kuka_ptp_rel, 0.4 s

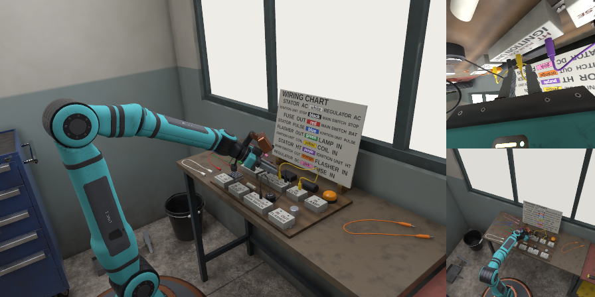R joints 27 -10 128 -69 37 93, 525 -376 81, 27 -77 -57, 94 33 0, 20. Base. Camera -547 -692 658, 83 40 -39, 40 -91 -10

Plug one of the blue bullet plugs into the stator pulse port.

PTP_REL {A1 1.84, A2 -1.47, A3 -4.64, A4 22.71, A5 -4.04, A6 -29.60}
